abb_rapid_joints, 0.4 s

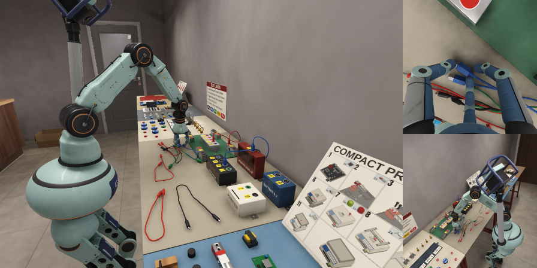R joints -28 37 102 4 32 107, 427 268 19, -1 10 -99, 14 -99 -10, 32, tips 0 -38 147, 15 8 147, -15 9 147. Torso joints 287. Base. Camera 236 -915 499, 25 91 -33, 96 -27 -1
MoveAbsJ [-28.4,36.7,102.2,3.8,32.3,107.1], vmax, fine, tool0;
g_MoveTo 32.1;
Set_thumb [0.0,-37.6,146.5];
Set_index [15.1,8.5,146.8];
Set_middle [-15.0,8.5,146.7];
Set_torso [287.2];
Set_base [0.0,0.0,0.0];

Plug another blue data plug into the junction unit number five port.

MoveAbsJ [-28.3,37.4,102.2,3.8,31.8,107.0], vmax, fine, tool0;
g_MoveTo 32.4;
Set_thumb [0.0,-38.0,146.5];
Set_index [15.0,8.3,146.8];
Set_middle [-15.0,8.4,146.8];
Set_base [0.0,0.2,0.0];
